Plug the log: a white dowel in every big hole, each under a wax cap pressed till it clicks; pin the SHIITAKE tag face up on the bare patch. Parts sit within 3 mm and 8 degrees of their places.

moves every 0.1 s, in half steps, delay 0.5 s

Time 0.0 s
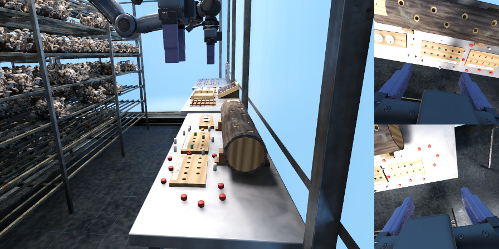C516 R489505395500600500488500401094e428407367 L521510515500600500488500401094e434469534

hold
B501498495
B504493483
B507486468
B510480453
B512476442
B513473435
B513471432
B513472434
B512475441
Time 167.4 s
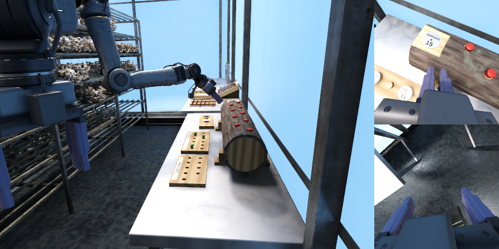C516 R447541326500600500449500414094e380444325 L539558562570568522522509403012e425524502

L531506520510504457500
L523500518508504469500
L514500511505502485500
hold
L500502498500500500500
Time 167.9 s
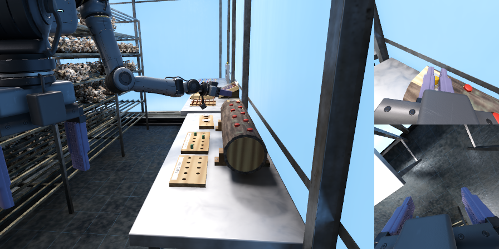C516 R447541326500600500449500414094e380444325 L552551567594518529529501404012e428523501

hold
hold
L500508500
L500516498
L500518498
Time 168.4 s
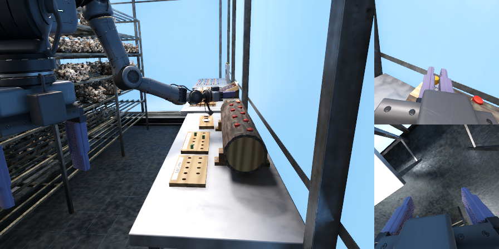C516 R447541326500600500449500414094e380444325 L557552571596498527527500404012e433522512

L500516500
L500514500500500500500
hold
hold
L500506498500500502510
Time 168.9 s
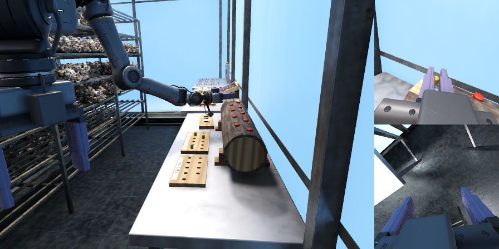C516 R447541326500600500449500414094e380444325 L557554570596498527527500404012e433522512

hold
hold
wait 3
L502496502
L502486502
L504478501
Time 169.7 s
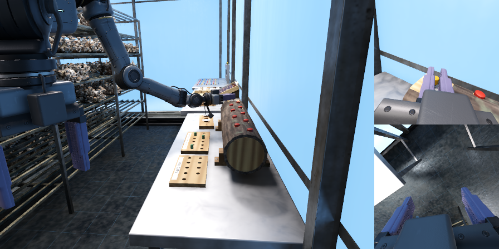C516 R447541326500600500450500414094e380444325 L557555570596497527527500404012e434522513

L502484500
hold
hold
L500500500500500500484
hold
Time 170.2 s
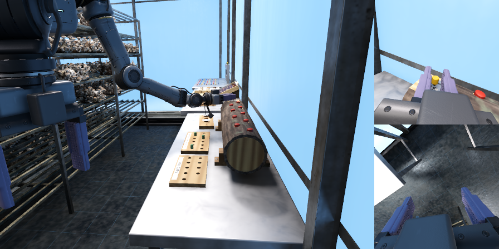C516 R447541326500600500449500414094e380444325 L557555570596498527527500404022e434522513

hold
hold
hold
hold
L500502500
L498510498
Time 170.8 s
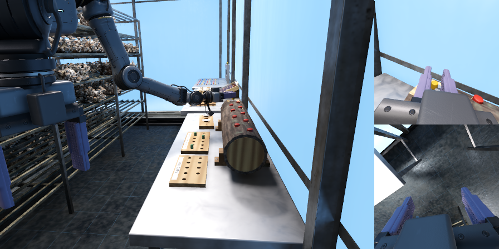C516 R447541326500600500449500414094e380444325 L557552571596498527527500404022e433522512

L496516497
L494524497
L491530496
L489538496
L487544494
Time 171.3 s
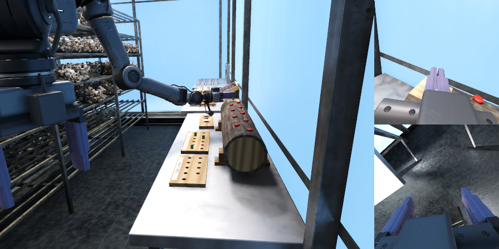C516 R447541326500600500449500414094e380444325 L557553571596498527527500404002e433522512

hold
L487536494
hold
hold
L487518494
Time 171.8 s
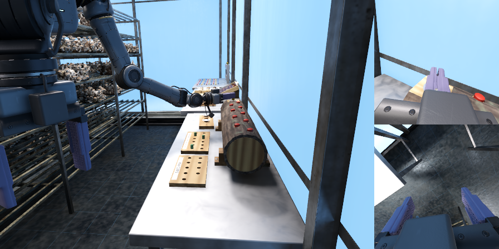C516 R448541326500600500449500414094e380444325 L557555571596495527527500404002e434521514

L483500495496500509540
L462478497497500506540
L444460504500500502540
L431458510500500502540
L425466511500500500540
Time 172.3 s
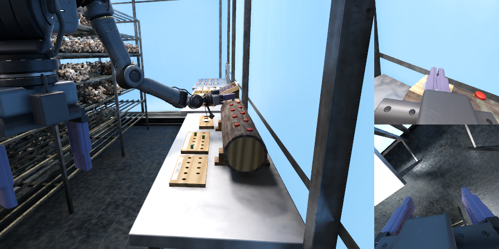C516 R448541326500600500449500414094e380444325 L557555570596494527527501404002e434521515

L438476507500500500540e455504478
L458484507500500500540
L481490503500500500540
L494498501500500500540
L500500500500500498527
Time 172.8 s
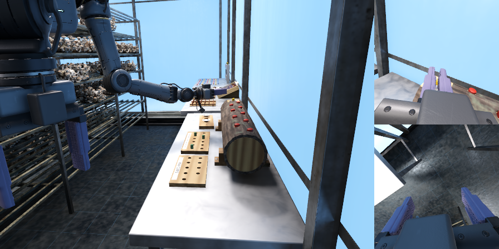C516 R447541326500600500450500414094e380444325 L544547571596498527527500404016e423525507

hold
hold
hold
hold
hold
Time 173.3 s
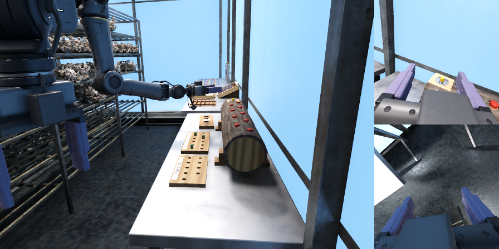C516 R447541326500600500449500414094e380443325 L536544572596498527527500404088e415525504

hold
hold
hold
hold
hold
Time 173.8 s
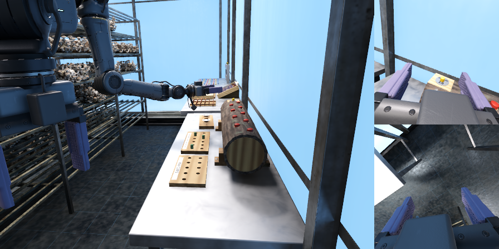C516 R447541326500600500450500414094e380443325 L536544572596497527527500404094e415525504

hold
hold
hold
hold
hold
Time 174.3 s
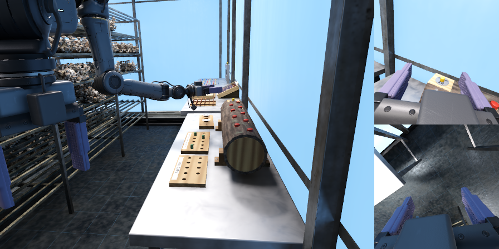C516 R447541326500600500449500414094e380443325 L536544572596497527527500404094e415525504

done
